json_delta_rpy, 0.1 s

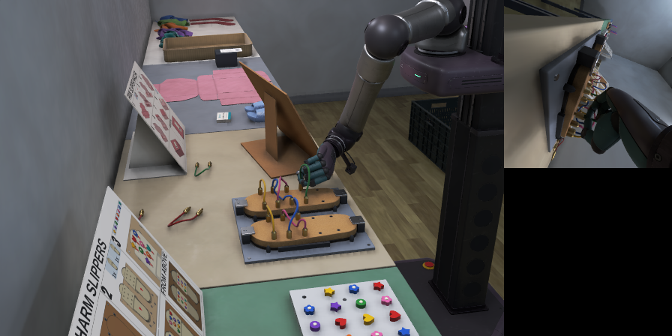R 513 193 62, 94 9 -34, -9 100 3, 0, tips 17 38 105, 20 49 107, 7 44 67, -10 40 59, -21 40 53. Base. Camera 758 1440 689, -9 -90 -42, -99 12 -4

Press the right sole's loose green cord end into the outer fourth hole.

{"arm": {"position": {"x": -0.3, "y": -0.2, "z": -0.3}, "middle": {"middle_x": 0.0, "middle_y": 0.0, "middle_z": -1.1}}}
